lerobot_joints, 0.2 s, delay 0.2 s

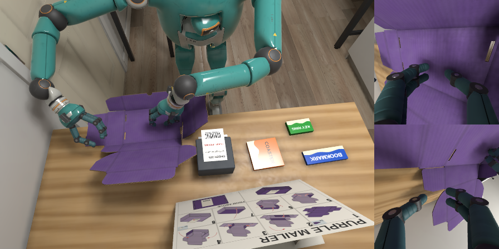R joints 49 90 -27 85 135 -47 -120, 605 -386 80, 53 61 -59, -45 79 42, 36, tips 0 -27 145, 12 26 147, -12 26 146. L joints 101 21 -57 76 78 -73 -16, 526 -171 31, 2 -48 -88, -4 88 -48, 30, tips 0 24 146, 12 -23 147, -12 -23 147. Torso joints 375. Base. Camera 921 -18 789, -45 -6 -89, 1 100 -8
{"right_j1.pos": 49.3, "right_j2.pos": 90.1, "right_j3.pos": -26.7, "right_j4.pos": 84.9, "right_j5.pos": 135.1, "right_j6.pos": -46.9, "right_j7.pos": -119.9, "right_grip.pos": 29, "right_thumb_x.pos": 0.0, "right_thumb_y.pos": -27.4, "right_thumb_z.pos": 145.3, "right_index_x.pos": 11.5, "right_index_y.pos": 25.8, "right_index_z.pos": 146.9, "right_middle_x.pos": -11.5, "right_middle_y.pos": 25.8, "right_middle_z.pos": 146.3, "left_j1.pos": 100.6, "left_j2.pos": 21.2, "left_j3.pos": -57.3, "left_j4.pos": 76.4, "left_j5.pos": 78.2, "left_j6.pos": -73.1, "left_j7.pos": -16.0, "left_grip.pos": 24, "left_thumb_x.pos": 0.0, "left_thumb_y.pos": 24.2, "left_thumb_z.pos": 145.6, "left_index_x.pos": 11.5, "left_index_y.pos": -22.5, "left_index_z.pos": 146.7, "left_middle_x.pos": -11.5, "left_middle_y.pos": -23.0, "left_middle_z.pos": 146.8, "t1.pos": 375.4, "forward.pos": 0.0, "left.pos": 0.0, "turn_left.pos": 0.0}

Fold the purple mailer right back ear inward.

{"right_j1.pos": 49.3, "right_j2.pos": 89.4, "right_j3.pos": -27.1, "right_j4.pos": 84.5, "right_j5.pos": 134.7, "right_j6.pos": -46.9, "right_j7.pos": -120.1, "right_grip.pos": 29, "right_thumb_x.pos": 0.0, "right_thumb_y.pos": -27.9, "right_thumb_z.pos": 145.7, "right_index_x.pos": 11.5, "right_index_y.pos": 25.9, "right_index_z.pos": 146.9, "right_middle_x.pos": -11.5, "right_middle_y.pos": 26.5, "right_middle_z.pos": 147.1, "left_j1.pos": 99.5, "left_j2.pos": 20.8, "left_j3.pos": -58.7, "left_j4.pos": 75.4, "left_j5.pos": 78.0, "left_j6.pos": -71.4, "left_j7.pos": -16.8, "left_grip.pos": 24, "left_thumb_x.pos": 0.0, "left_thumb_y.pos": 24.0, "left_thumb_z.pos": 145.9, "left_index_x.pos": 11.5, "left_index_y.pos": -22.9, "left_index_z.pos": 146.8, "left_middle_x.pos": -11.5, "left_middle_y.pos": -23.4, "left_middle_z.pos": 146.9, "t1.pos": 378.8, "forward.pos": 0.0, "left.pos": -0.1, "turn_left.pos": 0.0}
